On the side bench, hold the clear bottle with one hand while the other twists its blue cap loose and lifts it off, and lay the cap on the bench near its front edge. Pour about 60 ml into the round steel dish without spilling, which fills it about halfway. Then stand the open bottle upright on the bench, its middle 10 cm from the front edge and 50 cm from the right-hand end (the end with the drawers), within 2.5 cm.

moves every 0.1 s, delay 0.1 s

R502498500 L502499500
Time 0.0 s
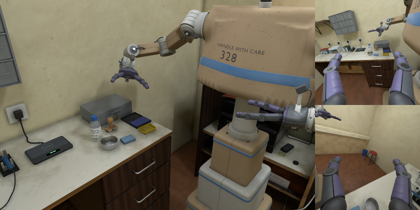C527 R470587475517507402405474482126t500426646i500574647e512566562 L565576396416507553554515583126t500575646i500426647e669593380

R501501500e500505499 L502502500e504500497
R501508500e500515497 L501509500e509502492
R501517500e500525495 L501517500e511507490
R502523500e500529495 L502523499e512510491
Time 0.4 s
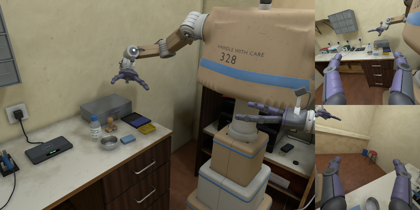C527 R470591475517507402405474482126t500426646i500574647e512572560 L565580396416507553554515583126t500575646i500426647e672594378

R502525500e499528495 L502526500e511511492
R501522500e499525496 L501523500e509512493
R501519500e500525497 L501520500e507512492
R501512500e501525497 L502513500e506511489
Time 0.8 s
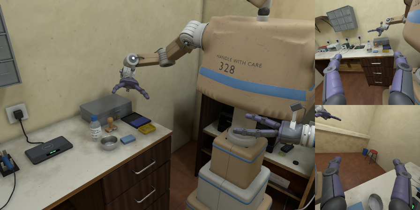C527 R470601475517507402405474482126t500426646i500574647e512583559 L565590396416507553554515583126t500575646i500426647e675599374

Re501517498 Le505503490
R502500500
hold
hold
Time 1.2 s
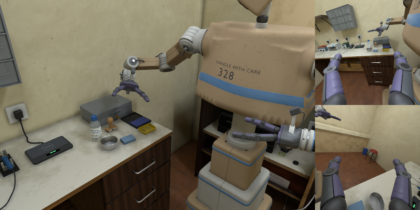C527 R470603475517507402405474482126t500426646i500574647e512587558 L565592396416507553554515583126t500575646i500426647e677599372

hold
R500499501501501504500e502496504
R498500502502502510500t500505500i500494500
R495502504504503518500t500512500i500488500e507490509
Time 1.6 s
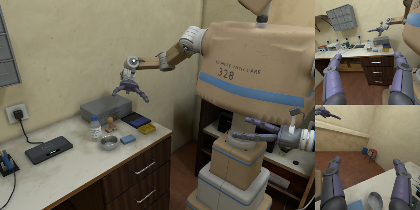C527 R470603475515509402407468483126t500427646i500572647e513586559 L565592396416507553554515583126t500575646i500426647e677600372

R493503506507505524500t500512500i500489500e510492509
R490504507510506532500t500510499i500490499
R489505508512505538500t500507500i500489500
R487506509515504541500t500505500i500489500
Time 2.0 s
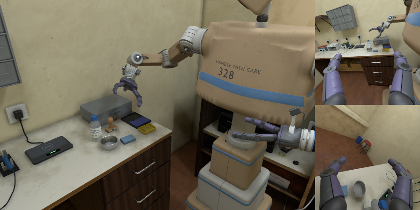C527 R465606478500525403428433482100t500441646i500557647e518583563 L565592396416507553554515583126t500575646i500426647e677599372

R486506509518502541500t500505500i500495500 L501499500
R486506509520500540500t500506500i500496500
R487507508522499539500t500503500i500499500
R487507508524497538500t500507501i500482499e507503501
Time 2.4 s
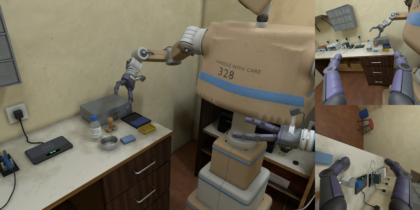C527 R458610482478545413476412460087t500447646i500551647e523580566 L565592396416507553554515583126t500575646i500426647e677599372

R486508508526495536500t500501500i500498500e503504499
R484511508527495533500t500502500i500498500
R482515507528495530500i500507500
R480519507529496525500
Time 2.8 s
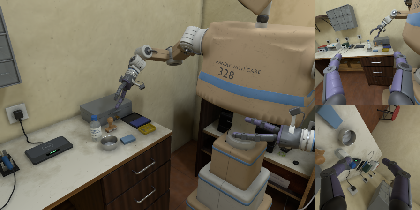C527 R450615486458559431521432429080t500450646i500546647e523581566 L565592396416507553554515583126t500575646i500426647e677599372

R479523507529497522500
R478526506529498519500
R478527506528498516500
R480524505524499512500
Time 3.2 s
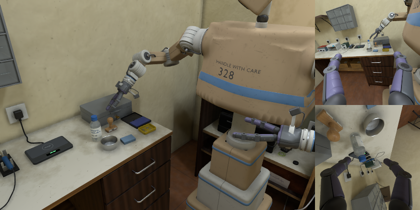C527 R440627489442569456538475411082t500450646i500549647e515582563 L565592396416507553554515583126t500575646i500426647e677599372

R484519504520499509500
R490513503515499506500
R495508502509500504500
R498503501504500502500
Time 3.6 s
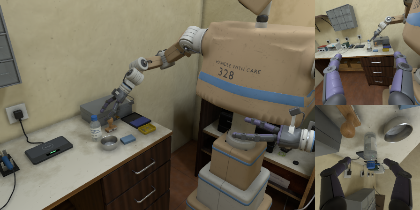C527 R434633490436571471541499409082t500450646i500549647e511584559 L565592396416507553554515583126t500575646i500426647e677599372

R500500501
hold
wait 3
R501498500
R502497500
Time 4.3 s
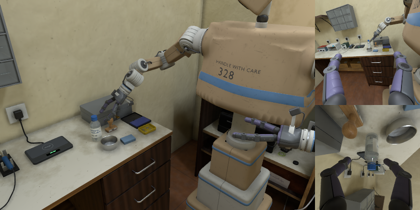C527 R434634490435571471541500409082t500450646i500549647e510584559 L565592396416507553554515583126t500575646i500426647e677599372

hold
hold
hold
R499501498
R496503496t500506500i500495500
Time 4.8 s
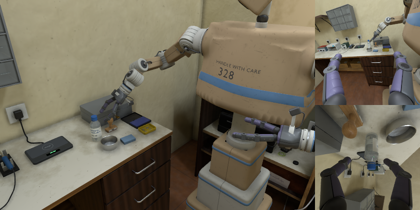C527 R434634490435571471541500409082t500450646i500549647e510585559 L565592396416507553554515583126t500575646i500426647e677599372

R492507492
R489511489i500495500
R487514488i500495500
R487514488
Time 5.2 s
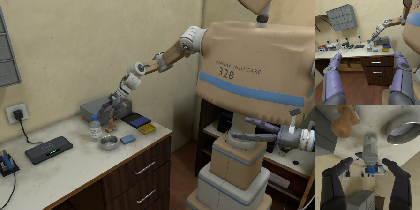C527 R429639486435571471541500409071t500456646i500544647e506588554 L565592396416507553554515583126t500575646i500426647e677599372

R489512490t500501500
R492509493i500497500
R495505497t500509499i500486498
R497503499t500503500i500495500
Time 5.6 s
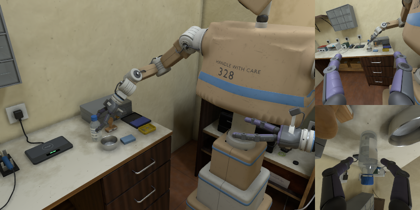C527 R425643483435571471541500409063t500458646i500538646e504591550 L565592396416507553554515583126t500575646i500426647e677599372

Rt500500499i500503500
R500499500t500497500i500508501
hold
Rt500505500i500495500
